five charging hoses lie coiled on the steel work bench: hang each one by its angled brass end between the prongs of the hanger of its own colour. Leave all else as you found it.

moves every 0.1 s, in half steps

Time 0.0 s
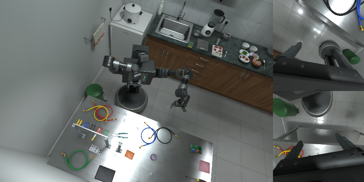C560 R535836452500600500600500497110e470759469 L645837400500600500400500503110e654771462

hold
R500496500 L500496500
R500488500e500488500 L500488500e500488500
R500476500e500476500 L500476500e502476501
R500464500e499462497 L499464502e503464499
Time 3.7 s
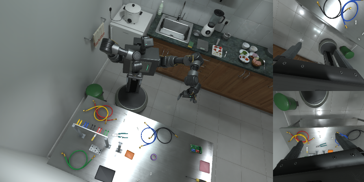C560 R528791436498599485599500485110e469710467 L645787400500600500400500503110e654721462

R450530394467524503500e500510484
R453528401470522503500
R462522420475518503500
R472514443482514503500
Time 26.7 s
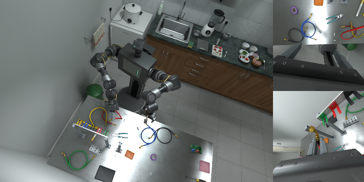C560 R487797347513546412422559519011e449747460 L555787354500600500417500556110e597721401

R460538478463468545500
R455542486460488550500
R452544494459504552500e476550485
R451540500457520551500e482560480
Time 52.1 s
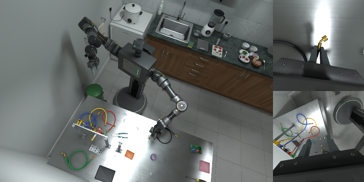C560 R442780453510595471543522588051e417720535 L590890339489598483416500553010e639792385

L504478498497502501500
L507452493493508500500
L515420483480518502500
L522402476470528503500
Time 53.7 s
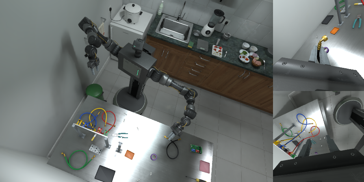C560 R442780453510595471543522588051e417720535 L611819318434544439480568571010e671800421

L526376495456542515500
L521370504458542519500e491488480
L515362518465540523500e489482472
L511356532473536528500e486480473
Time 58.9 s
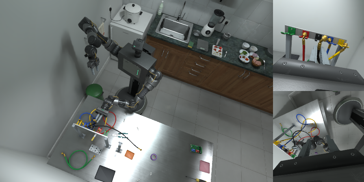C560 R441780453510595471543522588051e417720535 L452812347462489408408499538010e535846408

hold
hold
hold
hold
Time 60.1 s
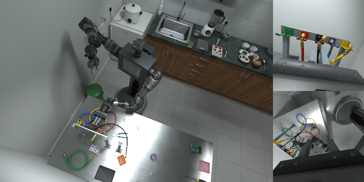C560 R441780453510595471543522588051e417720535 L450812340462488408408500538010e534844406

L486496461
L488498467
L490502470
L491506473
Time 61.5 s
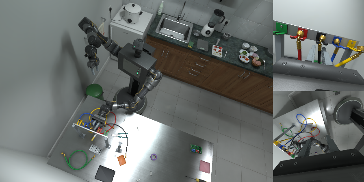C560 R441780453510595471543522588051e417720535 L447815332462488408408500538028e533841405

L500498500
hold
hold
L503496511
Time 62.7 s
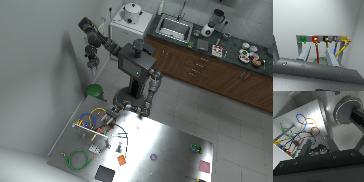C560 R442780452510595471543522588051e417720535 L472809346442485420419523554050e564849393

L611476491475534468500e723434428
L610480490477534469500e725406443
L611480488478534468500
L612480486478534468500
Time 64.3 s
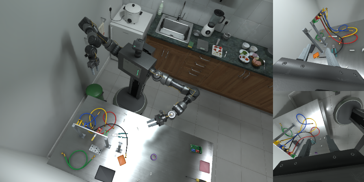C560 R442780453510595471543522588051e417720535 L565806346410531469496565576050e668784415

L629528534528482482500e545444598
L627532538530476481500e536444597
L625532541531472484500
L618534544533470485500
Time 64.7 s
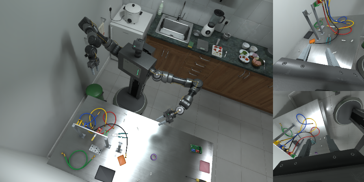C560 R442780453510595471543522588051e417720535 L589812353420547463489550586050e675774433

L616534545533468485500
L612536547533464488500
L608536550533462488500
L607538551535462489500
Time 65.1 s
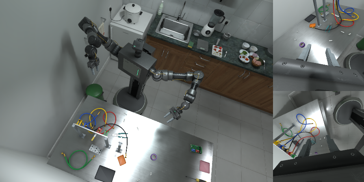C560 R442780453510595471543522588051e417720535 L610818362434562457471532590050e678765451

L601538553534462490500
L599540553534460490500
L596540554534458490500
L594538553534456490500
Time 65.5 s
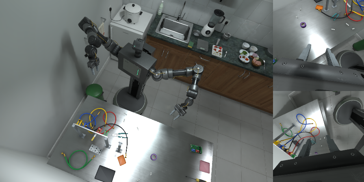C560 R442780453510595471543522588051e417720535 L629826372450575457449514585050e676758463

L592540556536456491500
L588538556535458493500
L584538554534458495500
L571532546529464494500
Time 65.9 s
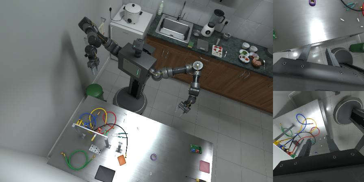C560 R442780453510595471543522588051e417720535 L646833383465586463427499568050e674752469

L554526538522472495500
L534516525514482497500
L516508512
L505502503503498499500
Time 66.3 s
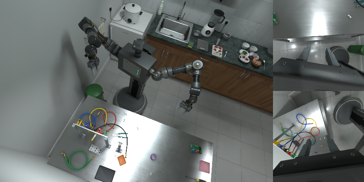C560 R442780453510595471543522588051e417720535 L652836387470590467420495560050e673750470

hold
hold
hold
hold
B502500497
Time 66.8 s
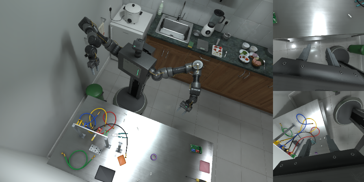C560 R442780453510595471543522588051e417720535 L652836387470590467420495560050e673750470

B507500487
B513500472
R495502497 L493500496 B520499457
L491498495 B527499445
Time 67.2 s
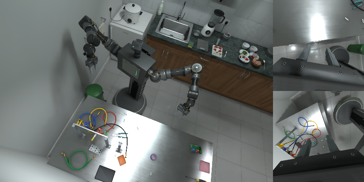C560 R435779456507595470549522584051e416720540 L640836376468590469424495565050e666750456

R493502500 L491498495 B532498436
B535498429
B537497424
B537497426
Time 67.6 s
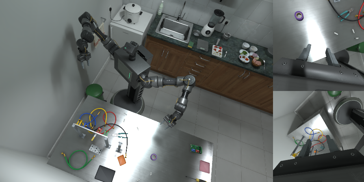C560 R415780469502595470565522573051e414720555 L599836347462590477439495579050e642750421

B535497429
B533498434
B528498443
B524499453
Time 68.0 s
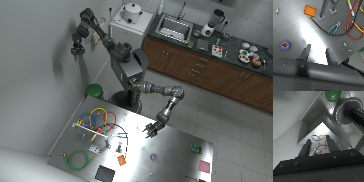C560 R399780484496595470578522558051e415720569 L556836329459590485456495590050e613750393

L503500502 B517499467
R504498500 B510499481
L506500501
R506498499 L508498502
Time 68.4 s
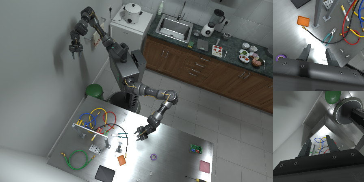C560 R394780490494595470582522553051e416720573 L541836325458590488462495592050e602750385

R506498499
L502500501
hold
hold
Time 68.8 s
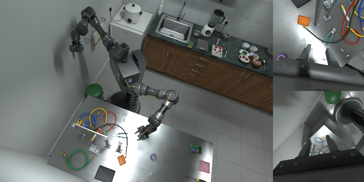C560 R395780489494595470582522553051e416720573 L542836325458590487462495592050e602750385

hold
hold
hold
hold
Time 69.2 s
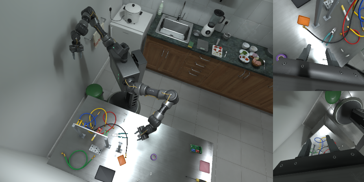C560 R395780489494595470582522553051e416720573 L542836325458590487462495592050e602750385

hold
L492510483495500504496
L484522462492500509493
L472538431486500515500
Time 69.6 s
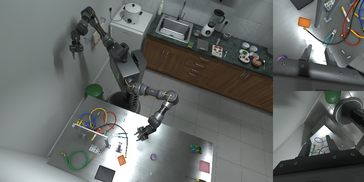C560 R395780490494595470582522553051e416720573 L540838322455588485462496593043e602753383

L465550408481500516497
L460560393480498514500
L459562388481494507496
L459564388488492497500
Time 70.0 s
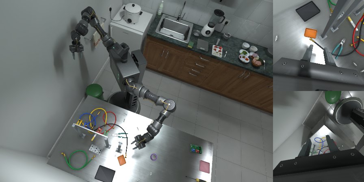C560 R395780489494595470582522553051e416720573 L533848303448582475461503592036e600766371

L459566388494492487500
L462568394507494476500
L466568399519496469500
L468574415524498468500
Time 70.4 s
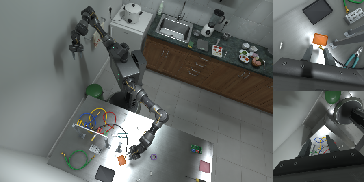C560 R395780489494595470582522553051e416720573 L526861283459588476459506591036e583775350

L470578435524500472500
L476574462518500483500
L484560483
L494536494502500497500
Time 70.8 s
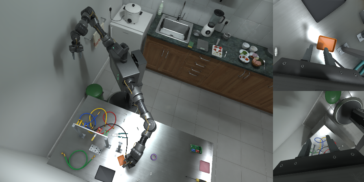C560 R395780489494595470582522553051e416720573 L521875274471595488460499592036e564789338

hold
L500500500
hold
hold
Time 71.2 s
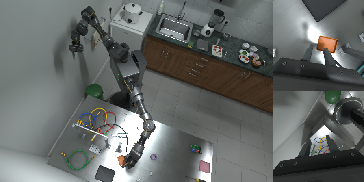C560 R395780489494595470582522553051e416720573 L521876273471595488460500592036e562791337

hold
hold
L497514498500498500497
L490530496
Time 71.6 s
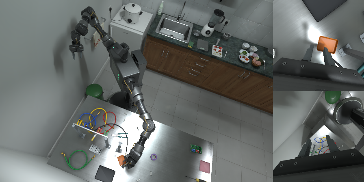C560 R395780490494595470582522553051e416720573 L520878273471595487459500591033e562791337

L485546493
L485550493501500498500
L490546494
L493538496
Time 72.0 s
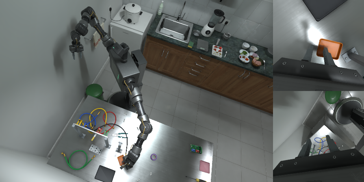C560 R395780489494595470582522553051e416720573 L518887272472595488459499591033e557797335

L498522499
hold
L499500502
L499500502498500499467
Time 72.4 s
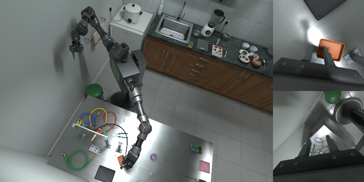C560 R395780489494595470582522553051e416720573 L518889272472595488459500591033e556798335

hold
L500500500
hold
hold
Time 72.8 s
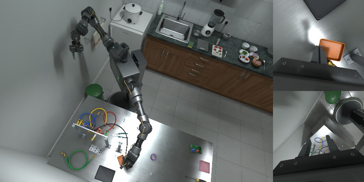C560 R395780489494595470582522553051e416720573 L518889272473595487459500591002e556798335

hold
hold
hold
hold
L498478499
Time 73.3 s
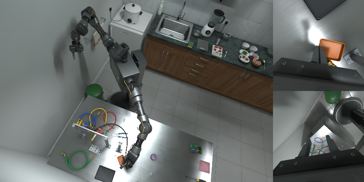C560 R395780489494595470582522553051e416720573 L518889272473595487459500591002e556798335

L497456498500498500500
L503436502500494500500
L513436510500488500500
L532450517500478500500
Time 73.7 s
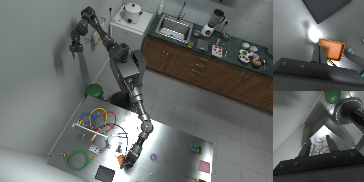C560 R395780489494595470582522553051e416720573 L518879272473595486456501590002e560793336

L545472525502472501500
L554488531502468501500
L555496533499466502500
L555500533499464502500
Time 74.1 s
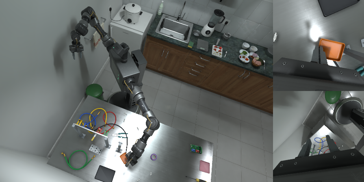C560 R395780489494595470582522553051e416720573 L527875277476595481438501579002e570782341

L554502535500464500500e542468528
L553502532502464501500e538480526
L553506532500464500500
L553510532500464500500
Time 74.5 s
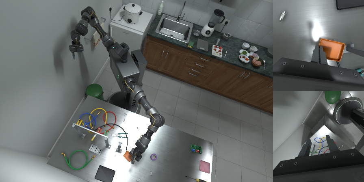C560 R395780489494595470582522553051e416720573 L538876284481595476421500562002e578777347

L555518533500464500500
L549532530500468500500
L541548525500474500500
L527556517500484500500
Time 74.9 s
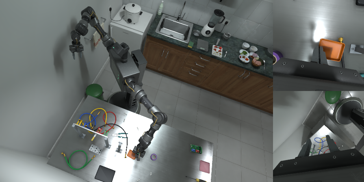C560 R395780490494595470582522553051e416720573 L547882289487595472410501543002e582776350

L514550508500492500500
L505532503
hold
hold
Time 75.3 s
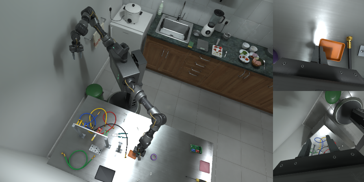C560 R395780489494595470582522553051e416720573 L549889290488595472408500540002e581778348

hold
L500500500
L500500500500500500540
L500500500500500500540
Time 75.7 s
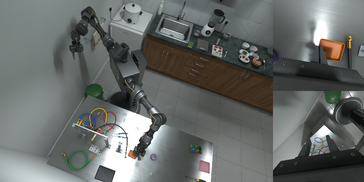C560 R395780489494595470582522553051e416720573 L549889290488595472408501540002e581778348

L500500500500500500540
L500500500500500500540
L500500500500500500527
hold
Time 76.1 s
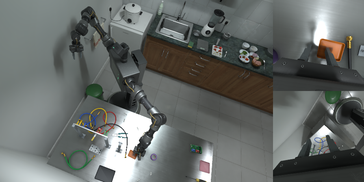C560 R395780489494595470582522553051e416720573 L549889290488595472408501540050e580778348

hold
hold
L499496502
L499476506
L497454512501504503500
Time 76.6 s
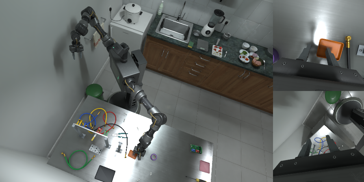C560 R395780489494595470582522553051e416720573 L549886291488595472408501540050e581778349

L488426530505512508500
L478410552510522511500
L464408574514534516500
L455420585516540519500
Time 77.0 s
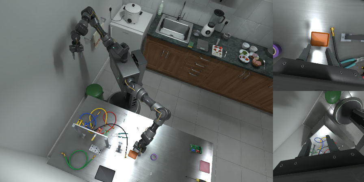C560 R395780489494595470582522553051e416720573 L544870301477595480416491554050e587768356

L449432591517544522500
L447438594519548523500
L448440597518550525500
L449440598518550525500
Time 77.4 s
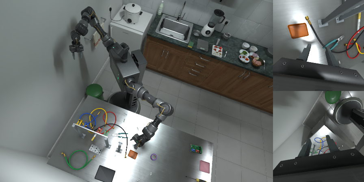C560 R395780489494595470582522553051e416720573 L534858319460592500439473574050e592761364

L449440598518548525500
L452440597519548523500
L452438597517550522500
L455438597517550522500
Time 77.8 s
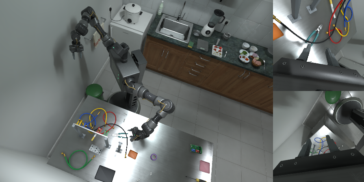C560 R395780489494595470582522553051e416720573 L525847337451584524470458586050e593756368

L457440593517548522500
L462442589515546521500
L471454571513536517500
L478466552511526513500
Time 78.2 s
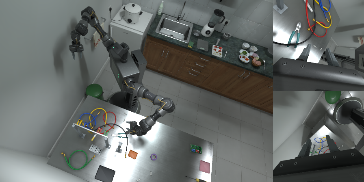C560 R395780489494595470582522553051e416720573 L519837353451575544498449586050e593753369

L488482528506516509500
hold
L499498502
hold
L499500502
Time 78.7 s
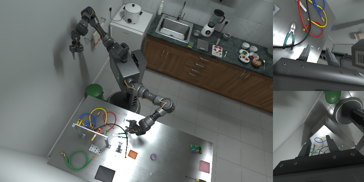C560 R395780489494595470582522553051e416720573 L518835355451573548504447585050e592753368

B500500504
B500500517
L501500498 B500500536
R502500497 L504500498 B500500552
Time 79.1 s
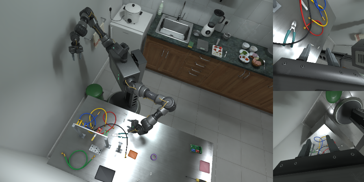C560 R395780484495595470579522557051e412720568 L524835356449573546500447585050e598753372

B500500562
L504500500 B500500563
L502500501 B501500559
R499500502 B501500548
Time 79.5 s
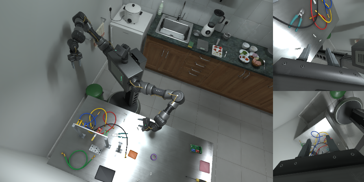C560 R399780462500595470568522570051e400720548 L549835359441573536485447583050e618753389

B501500533
R497500501 B501500515
R498500503 L496500500 B501500504
B501500502
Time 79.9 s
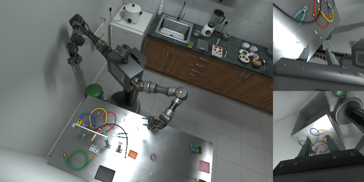C560 R401780455502595470563522574051e397720541 L557835362439573532480447582050e624753396

B500500504
B500500506
B500500507
B500500509
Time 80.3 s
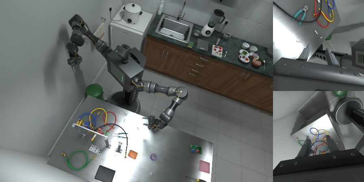C560 R401780454503595470562522575051e396720539 L559835362439573531479447582050e626753397

B500500511
B500500512
B500500513
B500500515
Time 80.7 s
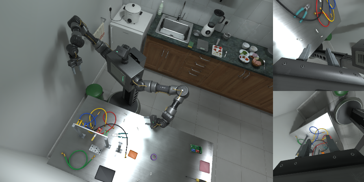C560 R402780450504595470559522577051e395720535 L563835364438573529476447581050e629753401

B501500515
B501500516
B500500517
B500500518
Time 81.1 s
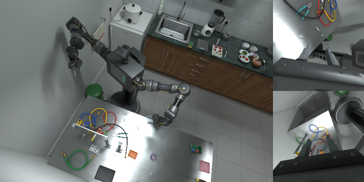C560 R404780444505595470556522580051e392720529 L569835366436573526472447580050e633753406

B500500518
B500500518
B500500518
B500500518
